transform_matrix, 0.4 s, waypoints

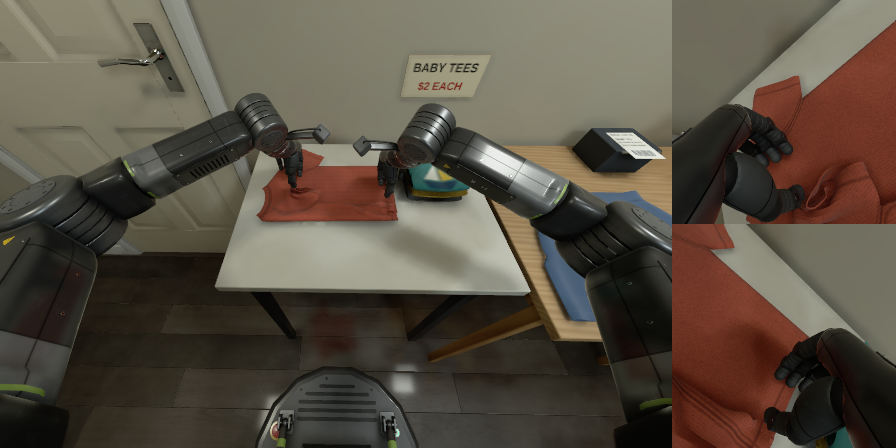R 600 -118 812, -9 -1 -100, 99 9 -9, 30, tips 15 24 124, 21 69 125, 4 69 125, -12 70 121, -28 72 109. L 632 115 812, -9 0 -100, -99 6 9, 33, tips 15 -23 124, 21 -71 126, 4 -71 125, -13 -71 122, -27 -73 110. Base. Camera 168 1 1238, 59 1 -81, 1 -100 0
right matrix: -0.091 0.992 -0.088 0.600 0.996 0.091 -0.010 -0.118 -0.002 -0.088 -0.996 0.812; gripper: 0.030; thumb: 0.015 0.024 0.124; index: 0.021 0.069 0.125; middle: 0.004 0.069 0.125; ring: -0.012 0.070 0.121; little: -0.028 0.072 0.109
left matrix: -0.056 -0.994 -0.092 0.632 -0.998 0.056 0.004 0.115 0.001 0.092 -0.996 0.812; gripper: 0.033; thumb: 0.015 -0.023 0.124; index: 0.021 -0.071 0.126; middle: 0.004 -0.071 0.125; ring: -0.013 -0.071 0.122; little: -0.027 -0.073 0.110
base: 0.000 0.000 0.000

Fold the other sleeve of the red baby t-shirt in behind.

right matrix: -0.091 0.996 -0.001 0.637 0.996 0.091 -0.001 -0.119 -0.001 -0.001 -1.000 0.839
left matrix: -0.052 -0.999 -0.003 0.676 -0.999 0.052 0.000 0.117 0.000 0.003 -1.000 0.839; thumb: 0.015 -0.023 0.125; ring: -0.013 -0.072 0.122
